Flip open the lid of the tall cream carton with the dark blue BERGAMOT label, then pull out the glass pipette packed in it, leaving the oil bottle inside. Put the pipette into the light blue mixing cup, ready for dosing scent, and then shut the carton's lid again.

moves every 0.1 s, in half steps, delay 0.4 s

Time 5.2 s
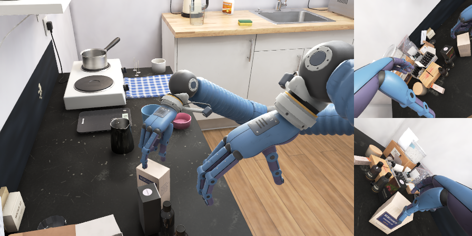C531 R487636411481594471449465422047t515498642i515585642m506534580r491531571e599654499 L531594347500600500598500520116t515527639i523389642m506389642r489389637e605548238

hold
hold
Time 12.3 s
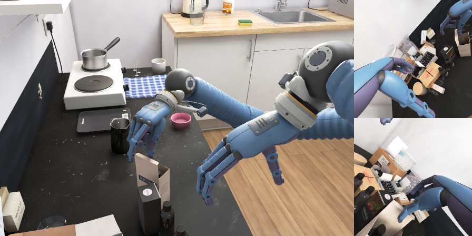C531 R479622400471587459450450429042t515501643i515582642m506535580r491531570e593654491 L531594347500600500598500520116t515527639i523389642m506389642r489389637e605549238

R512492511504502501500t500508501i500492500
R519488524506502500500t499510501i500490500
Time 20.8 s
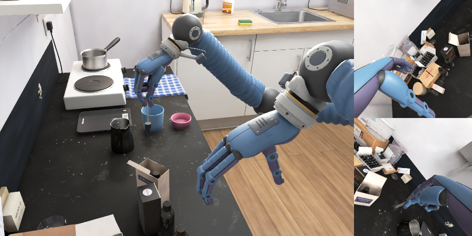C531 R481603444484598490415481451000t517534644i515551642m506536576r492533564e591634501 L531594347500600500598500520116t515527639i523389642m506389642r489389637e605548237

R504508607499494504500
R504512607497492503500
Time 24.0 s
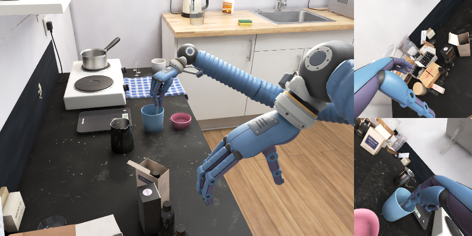C531 R484643514473594478428465440000t517534644i515552643m506536577r492533564e624646523 L531594347500600500598500520116t515527639i523389642m506389642r489389637e605549237

Rt499494500i500505500m500499500r500500502
Rt498494500i500503500m500499502r500499504
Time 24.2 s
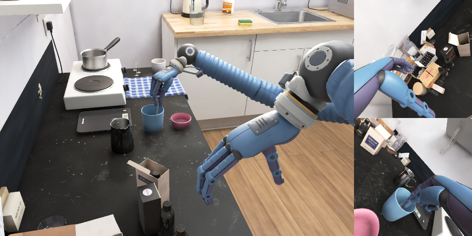C531 R484643514473594478428465440000t517533644i515553642m506536577r492533564e624646523 L531594347500600500598500520116t515527639i523389642m506389642r489389637e605549237

Rt498496500r500499505
Rt498497500m500500502
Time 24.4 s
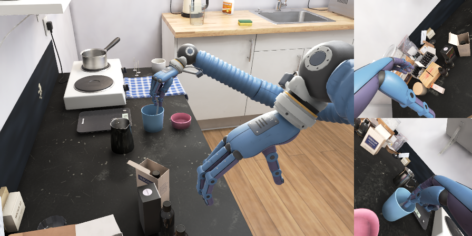C531 R484643514473594478428465440000t517532644i515553642m506536577r492533564e624646523 L531594347500600500598500520116t515527639i523389642m506389642r489389637e605549237

R501488498t498494500i500504500r500500502
R501478498t499497499i500501500
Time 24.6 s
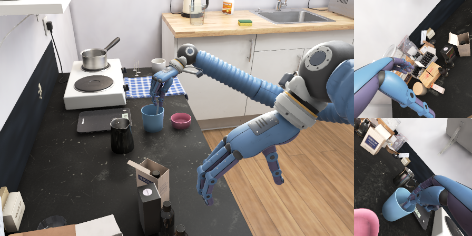C531 R484643514473594478428465440002t517529644i515557642m506534578r492532566e624646523 L531594347500600500598500520116t515527639i523389642m506389642r489389637e605549237

R504464498t499495499i500504500m500501501r500500501
R504456498t499492499i500506500
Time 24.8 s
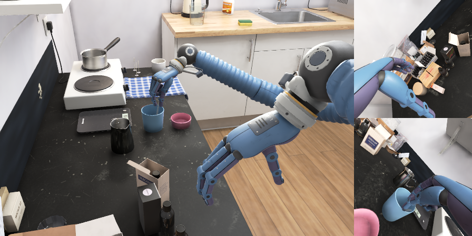C531 R484643514473594478428465440003t517528644i515557642m506534579r492532569e624646523 L531594347500600500598500520116t515527639i523389642m506389642r489389637e605549237

R504466498
Rm500500501
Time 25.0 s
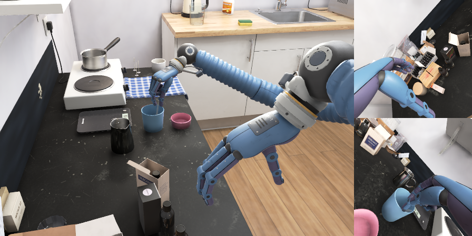C531 R483642514474594478428465440006t516525644i515559642m506534580r492532570e623646523 L531594347500600500598500520116t515527639i523389642m506389642r489389637e605549237

hold
hold
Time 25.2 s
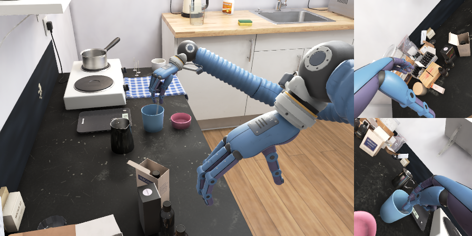C531 R484638514474594478428465440006t517526644i515560642m506534581r492532570e623645523 L531594347500600500598500520116t515527639i523389642m506389642r489389637e605549237

R499468483501498498500t499496499i500499500
R496444465505496497500t499492499i500503500
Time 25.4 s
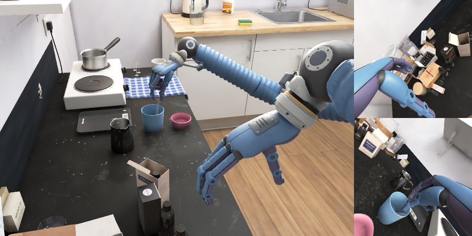C531 R484636514473594478428465440012t516522644i515565642m506534581r492532570e622643523 L531594347500600500598500520116t515527639i523389642m506389642r489389637e605549237

R493434438508494494500t499489498i500506500
R490444417509494492500
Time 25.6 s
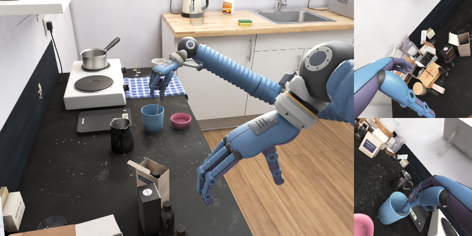C531 R484636514474594478428465440013t516522644i515565642m506534581r492532570e622643523 L531594347500600500598500520116t515527639i523389642m506389642r489389637e605549237

R487454403508494494500
R487462400508494494500
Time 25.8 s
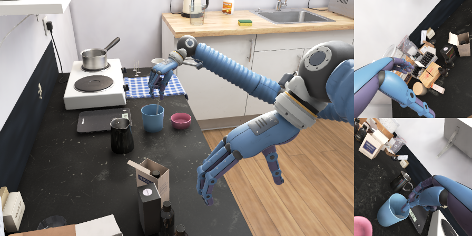C531 R483633512475594478429466439013t516522644i515565642m506534581r492532570e621643523 L531594347500600500598500520116t515527639i523389642m506389642r489389637e605549237

R488468396507494492500
R488472396507494492500
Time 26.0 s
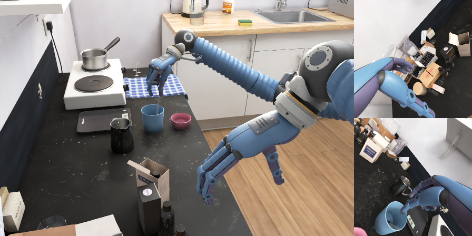C531 R482626505478596481429470436019t517518644i515569642m506534582r492532570e617639521 L531594347500600500598500520116t515527639i523389642m506389642r489389637e605549237

R490478393508492494500m500501500
R489480394509492492500
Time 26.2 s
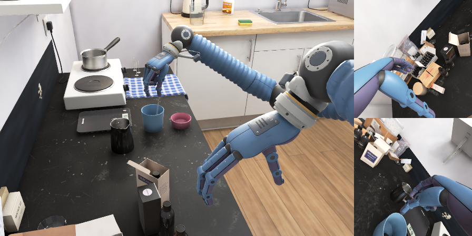C531 R480622492481597484430475433020t517517644i515571642m506534582r492532570e610637517 L531594347500600500598500520116t515527639i523389642m506389642r489389637e605549237

R490482393509494492500
R490484393508494494500
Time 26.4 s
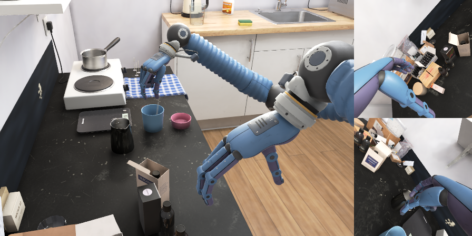C531 R479620484484598486430478432020t517517644i515571642m506534582r492532570e607637515 L531594347500600500598500520116t515527639i523389642m506389642r489389637e605549237

R490490393508494494500
R490492393507494492500
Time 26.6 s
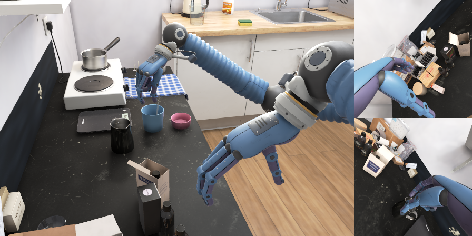C531 R478618473487598488432482429020t517517644i515571642m506534582r492532570e602636511 L531594347500600500598500520116t515527639i523389642m506389642r489389637e605549237

R493492393507494492500
R495494394508494494500
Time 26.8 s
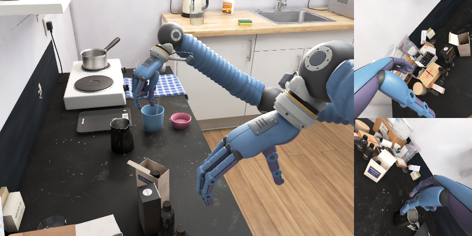C531 R477617462490599492433487427021t517517644i515571642m506534582r492532570e596635506 L531594347500600500598500520116t515527639i523389642m506389642r489389637e605549237

R496498393508492494500
R497502391509492492500t499494499e456490438
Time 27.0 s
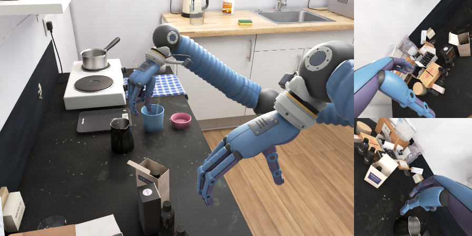C531 R476617451493600494434491425021t517517644i515571642m506534582r492532570e591634500 L531594347500600500598500520116t515527639i523389642m506389642r489389637e605549237

R499506392509494492500
R502508395508494494500
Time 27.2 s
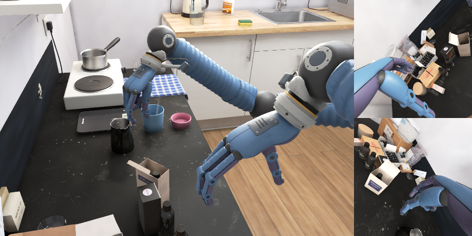C531 R475616440496600497436495423021t517517644i515571642m506534582r492532570e586634494 L531594347500600500598500520116t515527639i523389642m506389642r489389637e605549237

R508514403505494494500
R512518417505496494500
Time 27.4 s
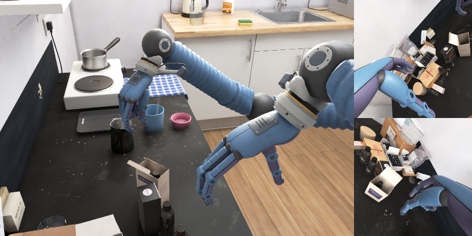C531 R474617429498600500438499421021t517517644i515571642m506534582r492532570e581633488 L531594347500600500598500520116t515527639i523389642m506389642r489389637e605548237

R516522439505496494500m500500499
R517522459504496495500
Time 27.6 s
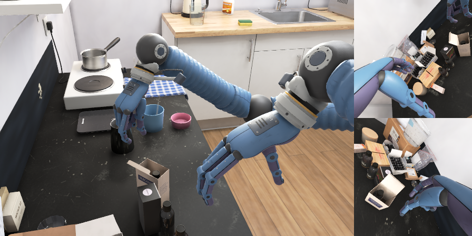C531 R474618418501600504440504420023t517515644i515571642m506534582r492532570e576632482 L531594347500600500598500520116t515527639i523389642m506389642r489389637e605548238

R513512479t498497500m501500499
R508502491
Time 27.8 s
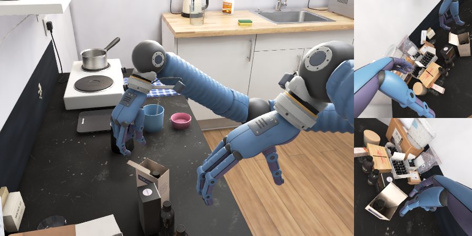C531 R475620408504600506442507419024t517514644i515571642m506534582r492532570e573632476 L531594347500600500598500520116t515527639i523389642m506389642r489389637e605548238

hold
hold
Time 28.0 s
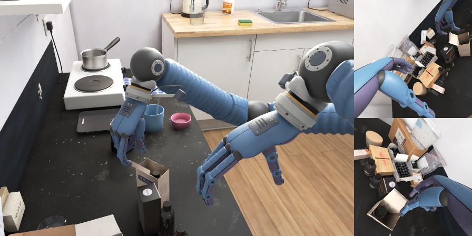C531 R476623403506600508443510419024t517514644i515571642m506534582r492532570e572633472 L531594347500600500598500520116t515527639i523389642m506389642r489389637e605548238

R513520503502504501500
R523538510502506501500
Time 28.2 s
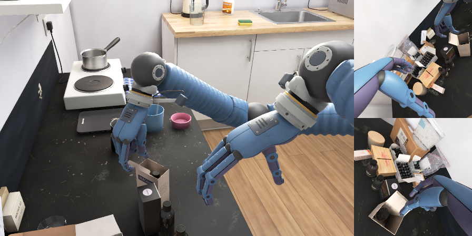C531 R477624401506599508443510418025t516513644i515571642m506534581r492532570e572634471 L531594347500600500598500520116t515527639i523389642m506389642r489389637e605548238

R528522519
R527488529
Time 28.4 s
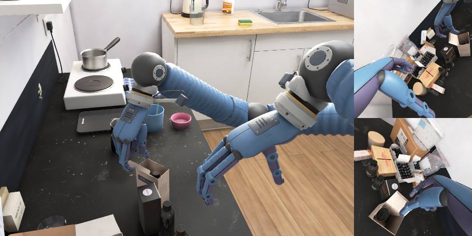C531 R477624401506599508443510418025t516512644i515571642m506534581r492532570e572634471 L531594347500600500598500520116t515527639i523389642m506389642r489389637e605548238

R529474534
R529478534
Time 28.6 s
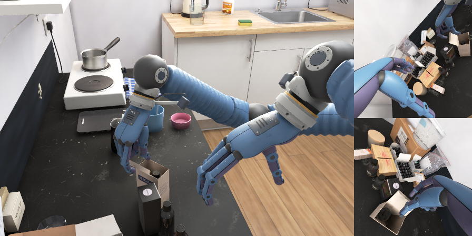C531 R479627401506599509442511419025t516512644i515571642m506534581r492532570e573635472 L531594347500600500598500520116t515527639i523389642m506389642r489389637e605548238

R529488536
R529498536
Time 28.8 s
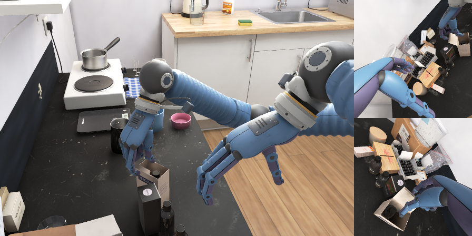C531 R482628405506599509441510420025t516512644i515571642m506534581r492532570e576638477 L531594347500600500598500520116t515527639i523389642m506389642r489389637e605548238

R526508534
R525516530
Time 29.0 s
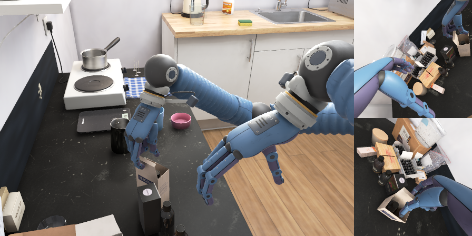C531 R484627408506599509441510420025t516512644i515571642m506534581r492532570e577638479 L531594347500600500598500520116t515527639i523389642m506389642r489389637e605548238

R520520520
R514522515
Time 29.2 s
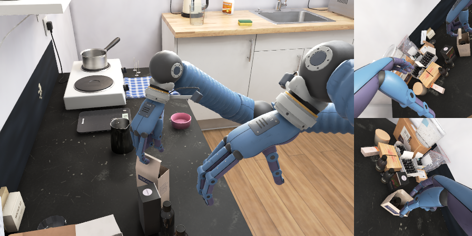C531 R487626412506599509441510420025t516512644i515571642m506534581r492532570e579638482 L531594347500600500598500520116t515527639i523389642m506389642r489389637e605548238

R509516508
R506512505
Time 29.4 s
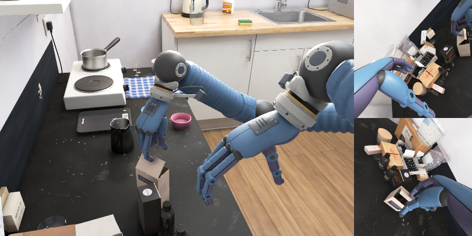C531 R490628416506599509441510420025t516512644i515571642m506534581r492532570e583640488 L531594347500600500598500520116t515527639i523389642m506389642r489389637e605548238

R504508501
R503504500
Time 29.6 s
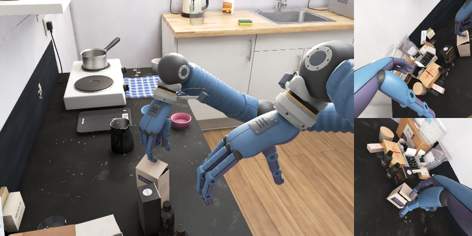C531 R491631417506599509441510420025t516512644i515571642m506534581r492532570e584641489 L531594347500600500598500520116t515527639i523389642m506389642r489389637e605548238

R503500500
hold
